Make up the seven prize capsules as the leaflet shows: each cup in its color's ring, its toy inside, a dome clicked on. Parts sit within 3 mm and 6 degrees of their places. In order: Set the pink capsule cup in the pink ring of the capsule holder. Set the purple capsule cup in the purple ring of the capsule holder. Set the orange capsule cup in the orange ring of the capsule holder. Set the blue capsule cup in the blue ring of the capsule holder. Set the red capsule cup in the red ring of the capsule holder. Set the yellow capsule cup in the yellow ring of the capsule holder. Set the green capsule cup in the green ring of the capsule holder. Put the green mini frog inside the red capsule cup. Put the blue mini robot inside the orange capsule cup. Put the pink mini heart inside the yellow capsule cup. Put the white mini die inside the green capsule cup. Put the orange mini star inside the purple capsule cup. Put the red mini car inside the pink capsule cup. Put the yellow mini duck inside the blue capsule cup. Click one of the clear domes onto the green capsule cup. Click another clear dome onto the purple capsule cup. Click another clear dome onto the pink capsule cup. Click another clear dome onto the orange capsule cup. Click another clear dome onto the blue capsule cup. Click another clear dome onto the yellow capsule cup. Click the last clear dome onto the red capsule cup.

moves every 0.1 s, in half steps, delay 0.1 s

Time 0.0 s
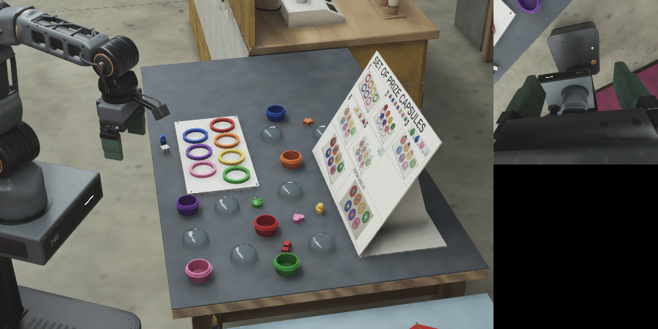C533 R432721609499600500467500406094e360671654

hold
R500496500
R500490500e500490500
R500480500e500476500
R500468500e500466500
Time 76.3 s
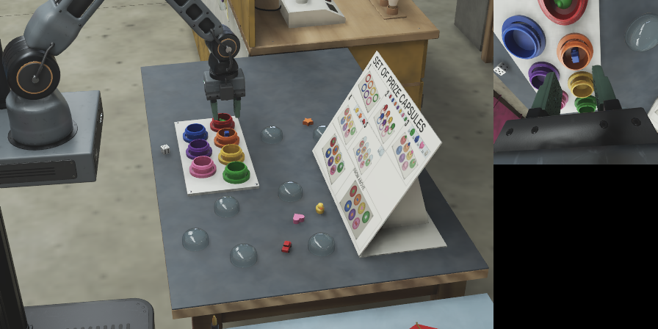C533 R482752693500600500599500515044e428639674

R500500500
R499498498
R503488492
R510478478500502500500
R526476449500514500500
R539482421500526500500
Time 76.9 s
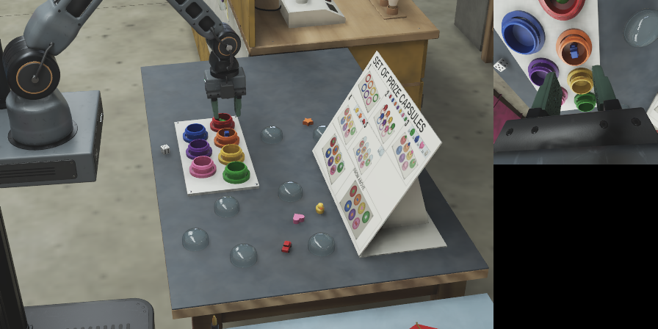C533 R483749690500600500599500514044e427637670

R547490405500534500500
R551496399500538500500
R551500394500542500500
R551500394500546500500
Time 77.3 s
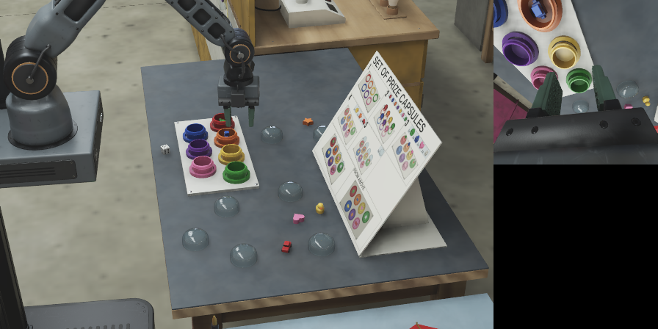C533 R494747669500600500599500487044e432640660

R550500397498546501500
R550500397498548501500
R552500396500548500500
R552500396499548498500
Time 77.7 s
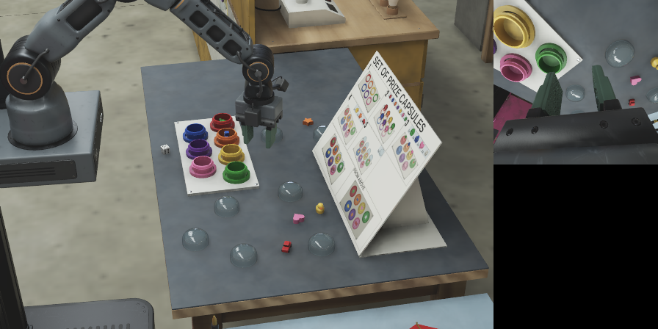C533 R505747646499600500588501453044e438646650

R551500394499546498500
R550504397500544500500
R547516405500540500500
R541532416497536499500
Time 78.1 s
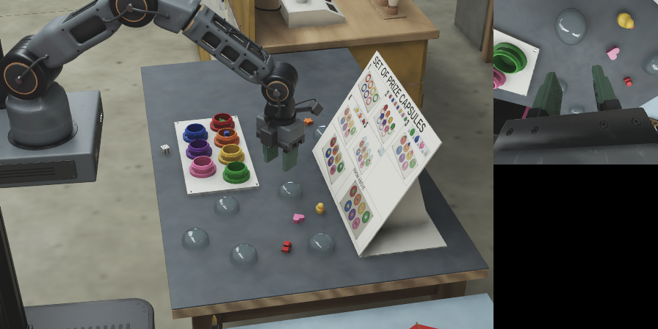C533 R515748624499600501568501426044e444658639

R531552441497530499500
R518562466500524500500
R509552485500514500500
R505534496499506498500
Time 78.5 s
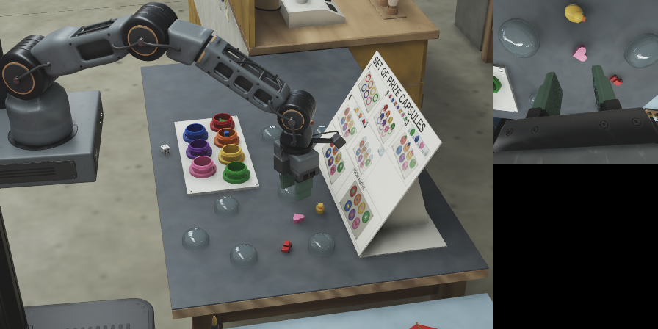C533 R521759612499600501551501414044e449671634

R503516501
hold
hold
hold
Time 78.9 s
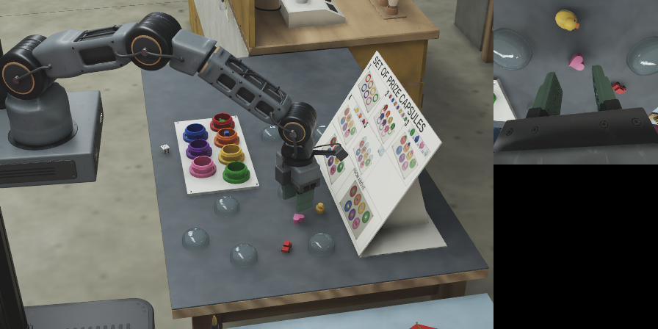C533 R521762612500600500550500413044e449672634

R499514498500498500500
R499530498
R499540498500498500500
R500540500
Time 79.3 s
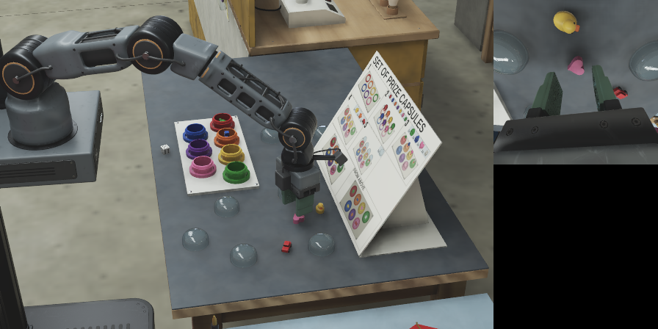C533 R521768612500600500551500414044e450676633

R500530500
R500518500
R500508500
hold
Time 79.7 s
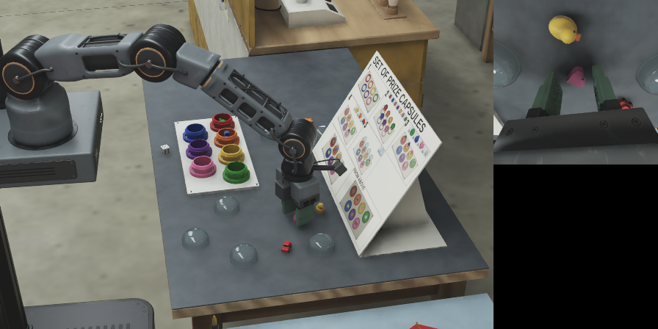C533 R521772612500600500551500414044e451679633

hold
R500500500500500500478
hold
hold
hold
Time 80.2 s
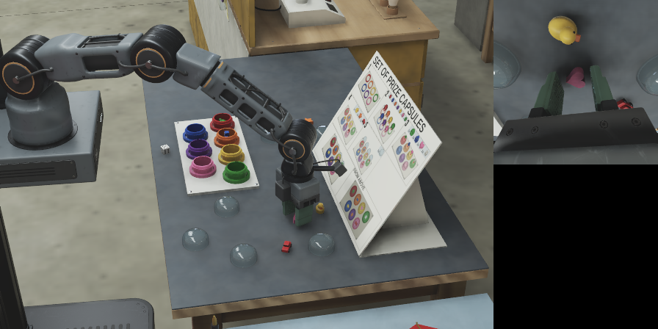C533 R521772612500600500551500414031e451679633

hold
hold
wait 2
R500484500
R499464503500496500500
